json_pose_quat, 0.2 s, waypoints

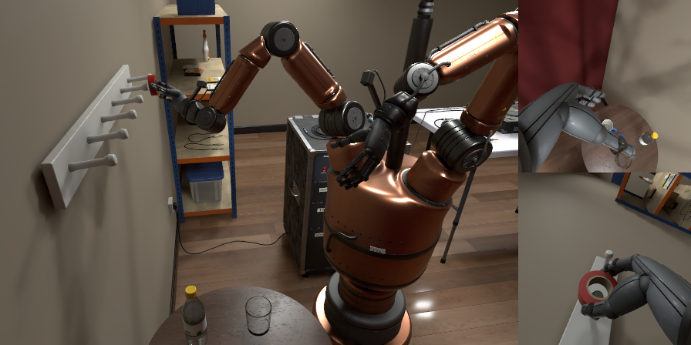R 377 -641 1413, 56 -68 46, -69 -70 -19, 54, tips 13 7 105, 20 74 106, 6 74 105, -9 37 47. L 451 2 1376, 29 -73 -61, -77 -56 30, 81, tips 13 10 103, 18 -89 104, 3 -89 105, -11 -90 102. Camera 1058 247 1700, -71 -52 -48, -59 81 0
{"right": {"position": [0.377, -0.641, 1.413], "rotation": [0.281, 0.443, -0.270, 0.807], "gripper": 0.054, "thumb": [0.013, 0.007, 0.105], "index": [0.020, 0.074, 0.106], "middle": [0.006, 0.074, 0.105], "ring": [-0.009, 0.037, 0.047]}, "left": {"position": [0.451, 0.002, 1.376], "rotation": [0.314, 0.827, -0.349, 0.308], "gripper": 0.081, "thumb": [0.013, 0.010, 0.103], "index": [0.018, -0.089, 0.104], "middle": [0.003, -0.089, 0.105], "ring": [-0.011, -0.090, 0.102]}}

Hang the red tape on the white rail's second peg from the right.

{"right": {"position": [0.389, -0.653, 1.411], "rotation": [0.281, 0.444, -0.270, 0.807], "gripper": 0.040, "thumb": [0.014, 0.026, 0.103], "index": [0.019, 0.069, 0.106], "middle": [0.006, 0.061, 0.103]}}
